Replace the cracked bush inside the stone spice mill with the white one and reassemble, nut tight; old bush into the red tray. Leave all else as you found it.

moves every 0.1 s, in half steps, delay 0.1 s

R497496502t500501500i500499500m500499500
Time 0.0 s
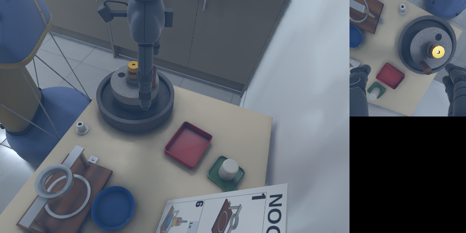C553 R488592348500600500498500600152t500408677i515590678m485590678e386488308

R495494506500510500500t500509500i500491500m500491500
R489488516500526500500t500512500i500488500m500488500
R487484522500536500500t500511499i500489499m500489499
R485482524498540501500t500509499i500490499m500490499
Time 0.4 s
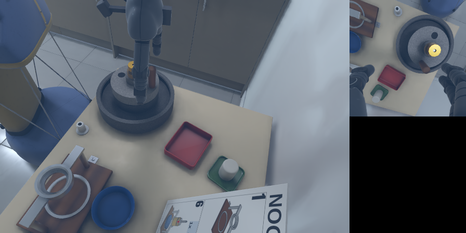C553 R487591350500600500510500599139t500418677i515580679m485580679e385488308

R485482524498540501500t500507500i500489500m500489500e497488510
R485482526500538500500t500506500i500488500m500488500e489478518
R484482525500538500500t500506500i500488500m500488500e490484513
R483484523500540500500t500507500i500488500m500488500e494496502
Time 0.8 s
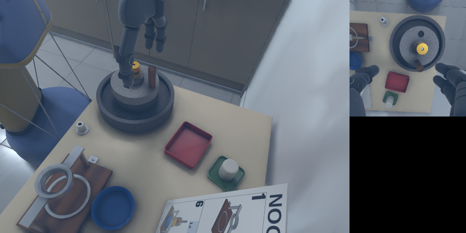C553 R484588355500600500538500592117t500427677i515567678m485567678e384485310

R485486524500540500500t500508500i500488500m500488500
R485486524500540500500t500508500i500488500m500488500
R485484526500538500500t500509500i500488500m500488500
R482486526500538500500t500509500i500488500m500488500
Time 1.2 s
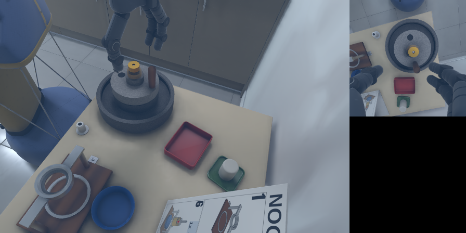C553 R481585359500600499564500577094t500436677i515552678m485552678e383483311

R482488526500538500500t500509500i500488500m500488500
R483490528502540499500t500509500i500488500m500488500
R485498524502540499500t500510500i500488500m500488500
R486506521501538502500t500512500i500490500m500490500
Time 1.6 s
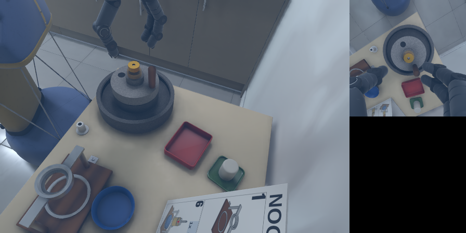C553 R478584365501600500583500556069t500447677i515538678m485538678e382483311

R491508514501528502500t500512500i500495500m500495500
R496502508500514500500t500512500i500497500m500497500
Rt500512500i500498500m500498500
Rt500504499i500495499m500495499
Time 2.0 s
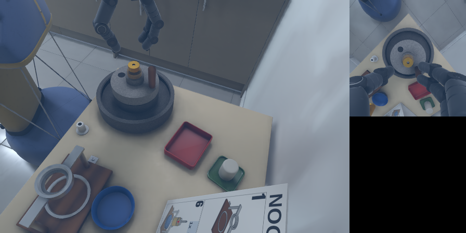C553 R477585367500600500591500541047t500461677i515531678m485531678e383484310

Rt500512496i500489497m500489497
Rt500503500i500498500m500498500
Rt500510498i500495499m500495499
R495496504t500498502i500506502m500506502
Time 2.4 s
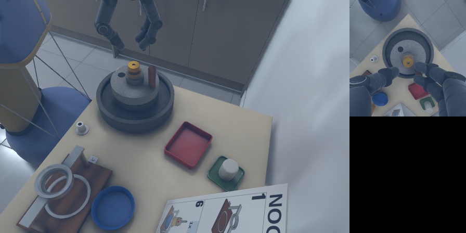C553 R477585367500600500591500541031t500471675i515525677m485525677e383484310

hold
hold
hold
R500496503
R498500504
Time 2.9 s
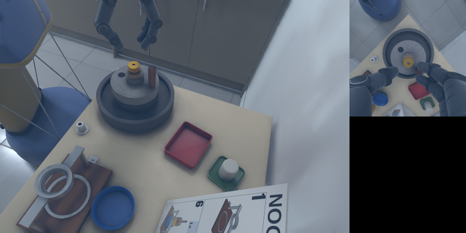C553 R477585367500600500591500541038t500469677i515529678m485529678e382484310

R497518502
R496540501
R496560501
R497566502e525538473
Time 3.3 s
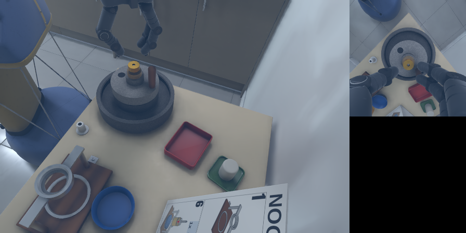C553 R476591367500600500591500541038t500469677i515529678m485529678e384486309

R498552501
R498534501t500505500i500495500m500495500
R497514502t500512500i500488500m500488500
R497504502t500512500i500487500m500487500
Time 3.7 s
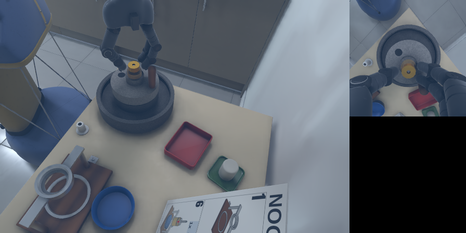C553 R477602367500600500591500541034t500471677i515527678m485527678e388491305

Rt500501500i500498500m500498500
Rt500508496i500495497m500493497
Rt500520491i500486494m500485493
Rt500529486i500478491m500477490
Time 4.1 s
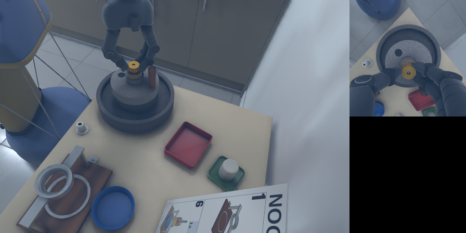C553 R476602367500600500591500541022t500477676i515521678m485522678e388492305

hold
Rt500523490i500483494m500481493
Rt500520492i500486495m500484494
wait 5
R498498501500496500500
R498502501500492500500
R498504501500480500500
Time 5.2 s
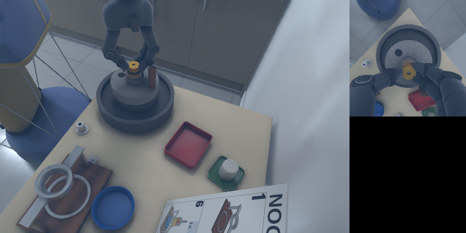C553 R476602367500600500591500542019t500478676i515520677m485521678e388492305

R498502501500464500500t500523490i500484494m500481493
R498502501500446500500t500526488i500481493m500479492
R498500501500432500500t500528487i500479492m500477491
R498500501500418500500
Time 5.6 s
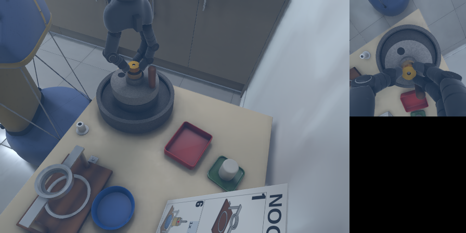C553 R476602367500600500578500563019t500479676i515519677m485521677e387491306

R501500502500406500500i500480492e500492507
R501498502500400500500
R501496502500398500500
R500496503500400500500t500524490i500484494m500481493
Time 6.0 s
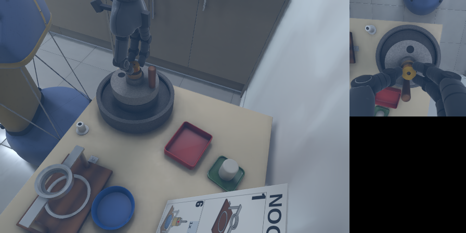C553 R477602366500600500534500594018t500478676i515519677m485520677e387488308

R501496504500400500500t500522491i500486495m500483494
R501494504500406500500t500520492i500487495m500484494e499492508
R499494506500418500500t500519493i500488496m500485495e505518486
R498494504500446500500e509528476
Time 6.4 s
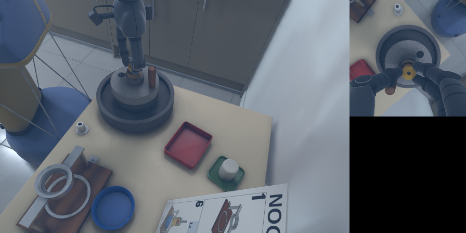C553 R477602366500600500456500590019t500478676i515519677m485521678e386484311

R498494504500476500500t500518493i500489496m500487495
Rt500517493i500490496
Rt500516493m500487495
Rt500514495i500491497m500489497
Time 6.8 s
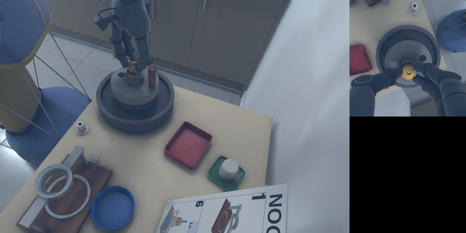C553 R477602366500600500436500577019t500478676i515519678m485521678e387487309

R498496504502502499500t500507498i500496499m500495499
R498498504502508499500t500499500i500501500m500501500
R498498504500532500500t500499500i500502500m500502500
R497498502498566501500t500498500i500503500m500503500
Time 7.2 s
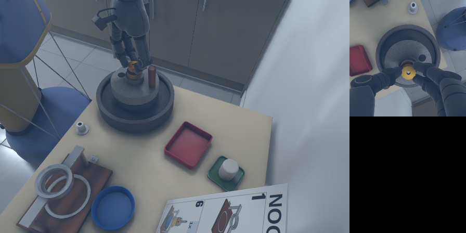C553 R477602366500600500439500580022t500476677i515520678m485522678e386488308

R497498502500588500500t500498500i500503500m500503500e511534474
R496496501500596500500
R494498499500600500500e509530478
R496496501499600498500i500502500
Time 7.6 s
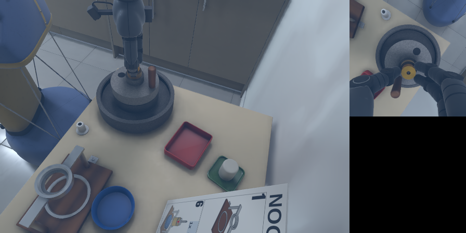C553 R477602366500600500499500600028t500474677i515523678m485525678e388492305

R497496502500600500500i500502500
R497496502500598500500e509518488
R497498502498598501500t500503500i500497500m500497500
R497498502498598501500t500505500i500495500m500495500e498494504
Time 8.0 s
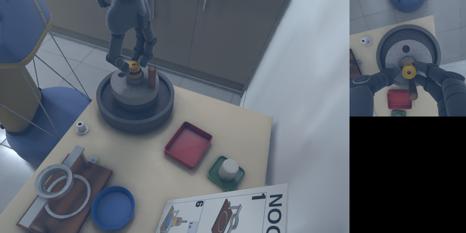C553 R477602366500600500566500575029t500474677i515525678m485525678e389495303

R498496504500590500500t500505500i500495500m500495500
R497494502500532500500t500501499i500499499m500499499e498506494
R497496500500460500500t500503498i500497498m500497498
R499496498500418500500t500507497i500494497m500494497e499500498
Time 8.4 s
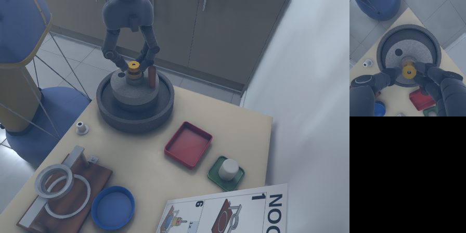C553 R476602366500600500590500544024t500477676i515523678m485523678e389495303

R498494501500406500500i500492498m500494498
R498496501500402500500t500507498i500492498m500494498
R498494501502400499500t500507498i500491498m500493498
R500494503502400499500
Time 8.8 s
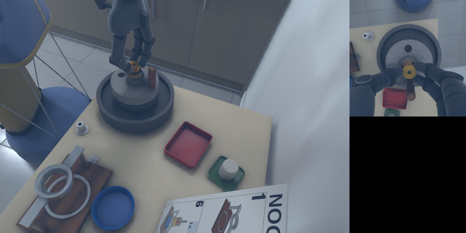C553 R477602366500600500541500591022t500478676i515523678m485522678e388493305

R498496501500400500500e498492507
R500496503500400500500
R500496503500400500500t500504499i500496499m500497499
R498494501500400500500t500501500i500501500m500501500
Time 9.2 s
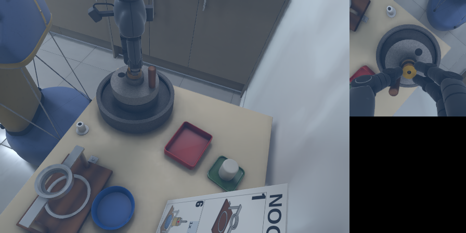C553 R477602366500600500470500595021t500478676i515522678m485522678e387490307

R497494502500430500500t500499500i500502500m500502500e502504496
R496496501500506500500t500497500i500503500m500503500
R497498500499570498500e507528477
R497498502499596498500
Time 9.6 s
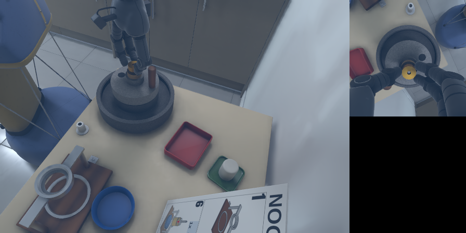C553 R477601366500600500448500586026t500476676i515525678m485525678e387489307

R497498502500600500500
R497496502500600500500
R496496501500598500500t500499500
R494496502500598500500e508520487
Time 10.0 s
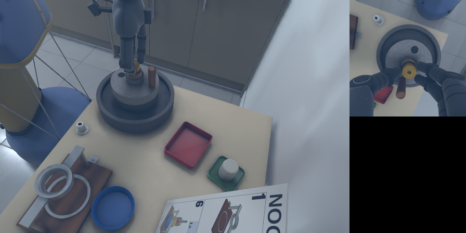C553 R477601366500600500518500598028t500475676i515526678m485525678e388493304

R495498504500600500500t500498500
R496498505498600501500t500504500i500494499m500496500
R496498505498600501500e509518488
R498496504499586498500m500496500
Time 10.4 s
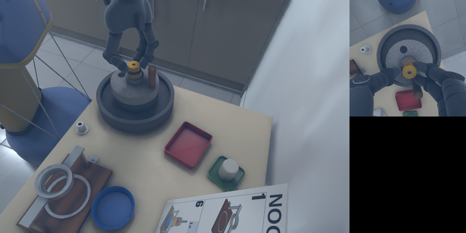C553 R476601366500600500579500561026t500475676i515524678m485524678e389495303

R497498500500518500500t500499500i500499500m500499500e496496501
R497496500500446500500t500503499i500498499m500497499
R498496501500408500500t500507497i500494498m500495498
R498498501500398500500t500509497i500492497m500493498
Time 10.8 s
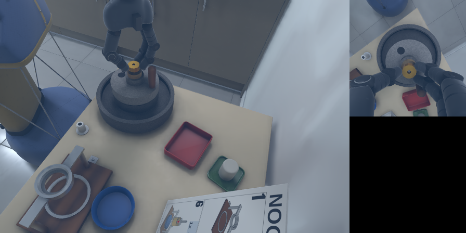C553 R477601366500600500579500562023t500477676i515523678m485522678e389494303

R500496500500398500500
R500496500500400500500i500492498
R498496501500402500500e498494504
R500496503500400500500
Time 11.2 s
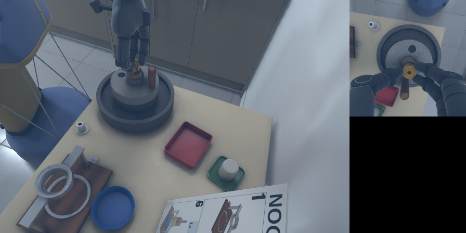C553 R477601366500600500517500599021t500478676i515522678m485522678e387490306

R500496503500400500500t500506498i500494498m500495498
R500496503500400500500t500502499i500498499m500498499
R500496503500402500500t500499500i500501500m500501500
R498496501500458500500t500498500i500502500m500503500e503516488
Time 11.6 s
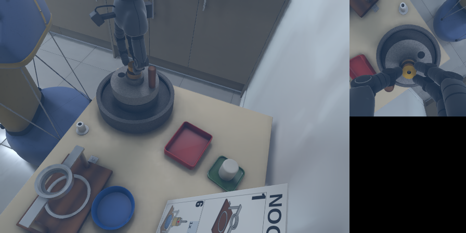C553 R477601366500600500446500584022t500477676i515523678m485522678e387487309

R496496501500538500500t500498500i500503500m500503500
R496498498500586500500
R497496502499598498500i500501500
R495498504499600498500e508522481
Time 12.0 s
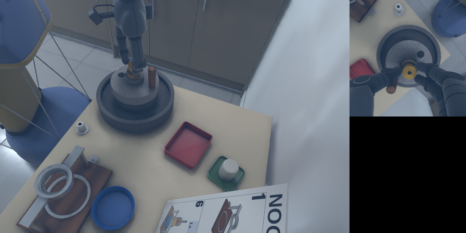C553 R477601366500600500471500596028t500475676i515525678m485526678e387490307

R495498504500600500500t500499500
R496498501500600500500
R497496502500598500500t500498500
R496496505500598500500i500501500e508522487
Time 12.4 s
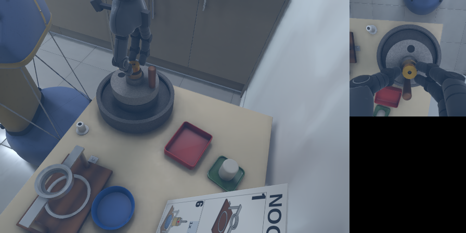C553 R477601366500600500542500591028t500474676i515525678m485525678e388493304

R495498504500594500500t500504500i500495500m500496500e502504499
R497498502500584500500t500504500e494488509
R497494502500558500500m500496500
R497496502500528500500t500499500i500499499m500500501
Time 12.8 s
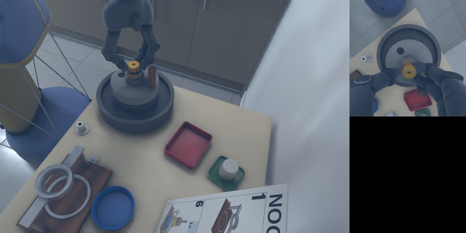C553 R476601366500600500588500547024t500476676i515523678m485523678e388493304

Rt500503499i500497499m500497499
Rt500506498i500495498m500494498
Rt500509497i500492497m500492497
R498496501500478500500
R498496501500442500500i500492498
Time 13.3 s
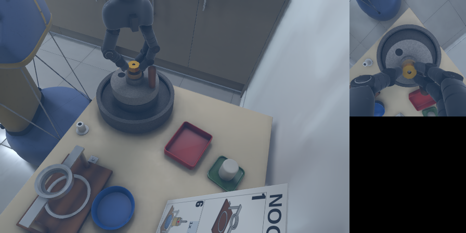C553 R476601366500600500591500541022t500478676i515522678m485523678e388493304

R498496501500414500500e492476516
R500496500500402500500
R500496500500400500500
R500496503502400499500
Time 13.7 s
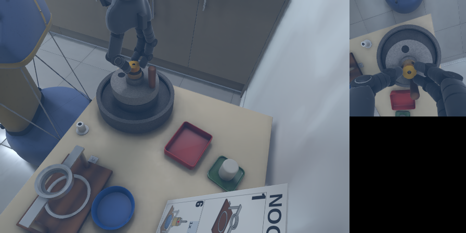C553 R477601366499600500557500582021t500478675i515522678m485522678e387488308

R498496501502402499500
R500496503500402500500
R500496503499400498500
R500496503500400500500t500503499i500497499m500497499
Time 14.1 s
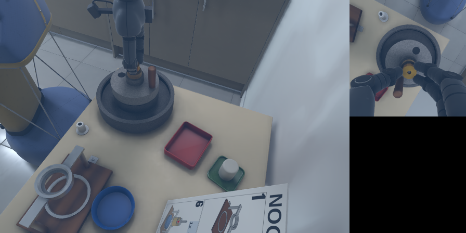C553 R477601366500600500488500599021t500478676i515522678m485522678e385484311

R500496503500404500500t500501500i500501500m500501500
R500496503500454500500t500499500i500502500m500502500e506512491
R497496502500530500500t500498500i500503500m500503500
R496500501500582500500i500502500
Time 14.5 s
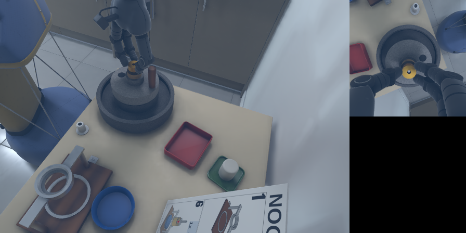C553 R478601366500600500435500576024t500477676i515523678m485523678e385482313

R496498501499598498500
R495496504499600498500t500499500i500501500
R495496504500600500500t500498500i500501500e509526478
R497498502500600500500
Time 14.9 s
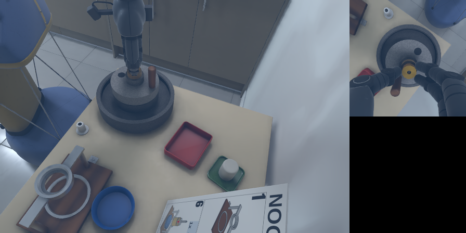C553 R477601366500600500494500600027t500475676i515525678m485525678e386486309

R497498502500600500500
R495496504500598500500t500499501
R495496504500598500500t500503501i500495500m500496501
R497498502498600501500e511522484
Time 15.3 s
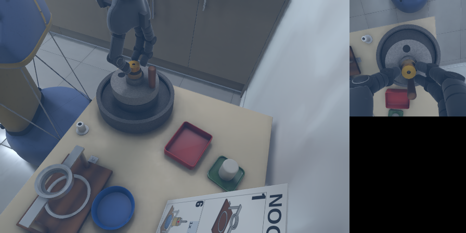C553 R477601366500600500555500584029t500474676i515525678m485525678e387490306

R498498504498570501500t500505500i500495500m500495500e505506496
R500498503500494500500t500501499i500499499m500498499
R498496501500430500500t500505498i500497499m500497498
R499496498500404500500t500509497i500494498m500495498
